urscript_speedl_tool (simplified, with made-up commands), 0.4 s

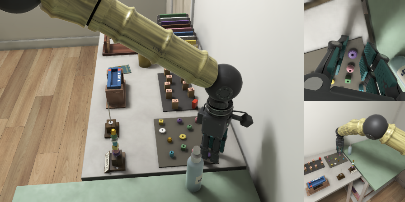R 153 654 583, 0 100 0, -49 0 -87, 34. Base. Camera 691, -2 63 78, 100 2 0

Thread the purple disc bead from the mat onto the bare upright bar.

speedl(in_tool([0.000, 0.000, 0.029, 0.00, 0.00, 0.00]), a=5)
rq_move(178)
set_base([0.000, 0.000, 0.000])
